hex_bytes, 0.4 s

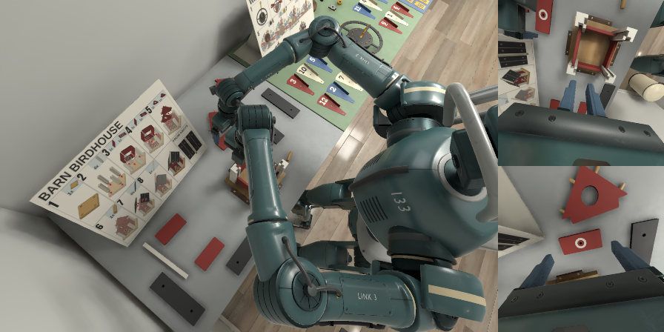R 1 753 439, 0 100 0, 65 0 76, 108. L 50 608 257, 0 100 0, 80 0 -60, 20. Base. Camera 819, 9 92 37, 99 -10 0

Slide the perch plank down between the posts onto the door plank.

7FF8049C4800800800042800800800800800800D1F800800800
